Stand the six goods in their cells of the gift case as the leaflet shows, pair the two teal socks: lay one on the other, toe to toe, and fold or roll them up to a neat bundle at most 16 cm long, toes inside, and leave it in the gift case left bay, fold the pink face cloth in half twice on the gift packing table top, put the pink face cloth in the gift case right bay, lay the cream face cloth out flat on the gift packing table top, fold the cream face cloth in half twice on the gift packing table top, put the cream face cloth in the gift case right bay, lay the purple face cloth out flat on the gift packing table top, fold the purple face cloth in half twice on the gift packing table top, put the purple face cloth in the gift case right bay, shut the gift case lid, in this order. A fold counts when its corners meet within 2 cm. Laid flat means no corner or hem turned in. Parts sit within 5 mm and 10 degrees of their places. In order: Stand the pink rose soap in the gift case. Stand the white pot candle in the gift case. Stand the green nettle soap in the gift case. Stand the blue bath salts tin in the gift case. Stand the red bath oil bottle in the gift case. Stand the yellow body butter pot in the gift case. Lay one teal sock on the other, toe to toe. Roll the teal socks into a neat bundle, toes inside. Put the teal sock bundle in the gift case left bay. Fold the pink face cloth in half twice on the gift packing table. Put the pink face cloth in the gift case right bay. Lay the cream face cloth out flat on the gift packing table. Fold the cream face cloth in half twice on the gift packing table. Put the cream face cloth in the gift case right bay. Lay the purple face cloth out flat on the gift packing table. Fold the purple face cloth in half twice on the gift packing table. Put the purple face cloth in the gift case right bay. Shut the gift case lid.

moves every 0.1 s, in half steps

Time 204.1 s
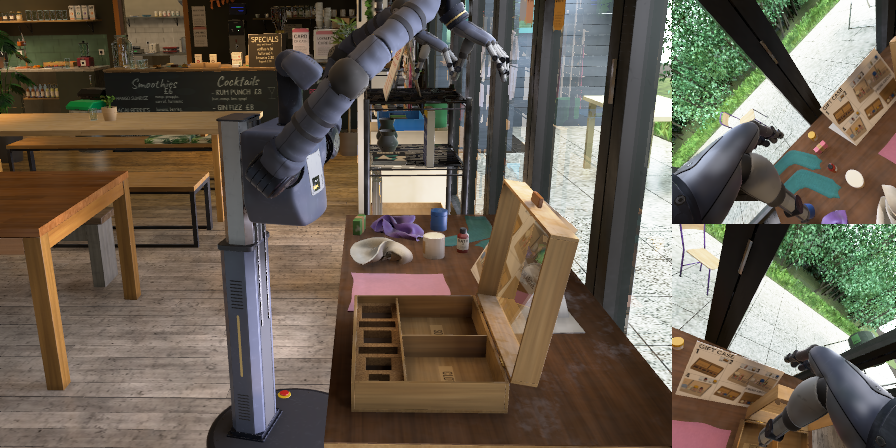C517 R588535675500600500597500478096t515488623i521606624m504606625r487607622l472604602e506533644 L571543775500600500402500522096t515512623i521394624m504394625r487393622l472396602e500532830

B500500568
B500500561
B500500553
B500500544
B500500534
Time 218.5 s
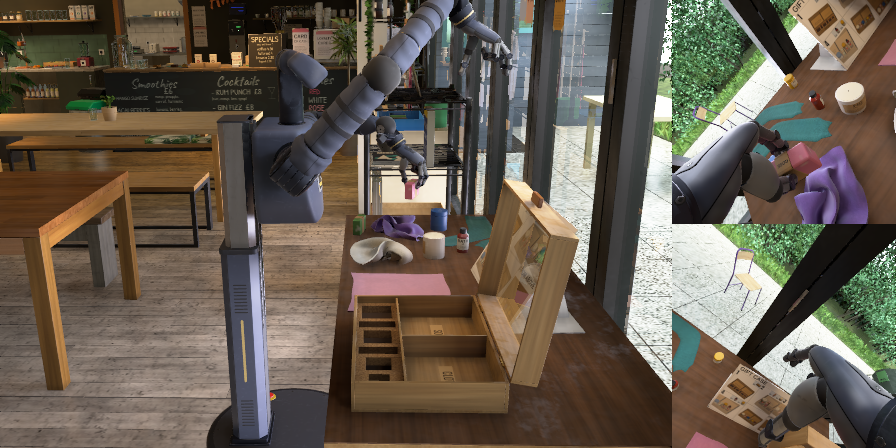C517 R597535708500600500600500501096t515488623i524605624m506606625r490540566l478539560e526533660 L561639815501600500407501537023t515473624i524436625m506435625r490457556l478458551e470591867

R505508512506500500500
R509516521512502501500
R513522528518502503500
R514528539524504504500e509510496
R516534548528504505500e510510494
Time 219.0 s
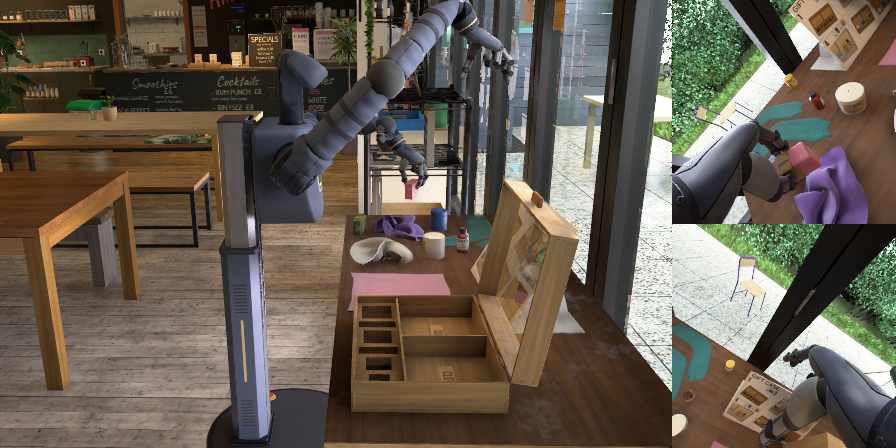C517 R599539714499599511600501500096t515488623i524605624m506606625r490540566l478539560e528535660 L561639815501600500407501537023t516473624i524436625m506435625r490457556l478458551e470591867

R514538556533506507500e515516492
R514544564541508511500e519522491
R512548570545510516500e521526491
R509550573548512521500e521528491
R504550576553516527500e522530489
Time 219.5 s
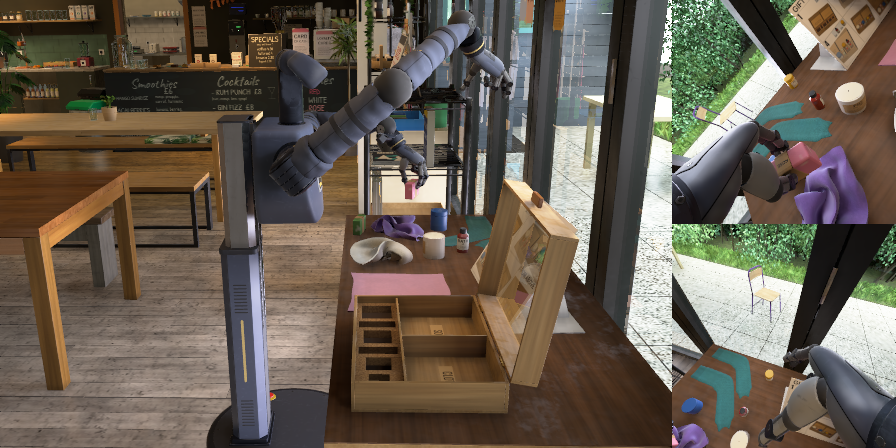C517 R603551734489586549599516494096t515488623i524605624m506606625r490540566l478539560e533541658 L561639815501600500407501537023t516473624i524436625m506435625r490457556l478458551e470591867

R500550579559520535500e525534486
R496550578561522541500e525538486
R495550573563526550500e525540486
R496548569565530559500e525544486
R495548563567534568500e525546486
